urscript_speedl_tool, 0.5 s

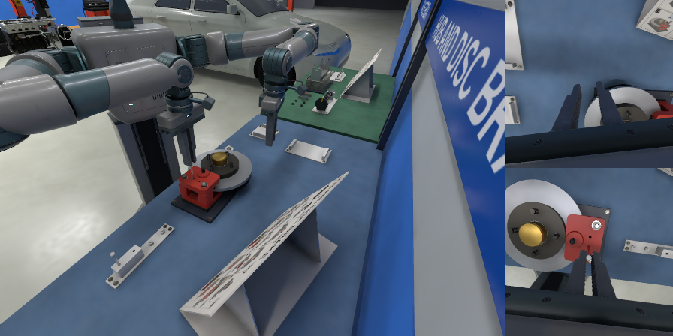R -180 419 567, 0 100 0, -48 0 -88, 10. L 73 429 707, 0 100 0, -30 0 -96, 29. Base. Camera 607, 1 62 79, 100 -2 0

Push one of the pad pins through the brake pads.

speedl(in_tool([0.000, -0.002, 0.091, 0.00, 0.00, 0.00]), a=5) # right
rq_move(255) # right
speedl(in_tool([0.000, 0.000, 0.000, 0.00, 0.00, 0.00]), a=5) # left
rq_move(199) # left
set_base([0.000, 0.000, 0.000])
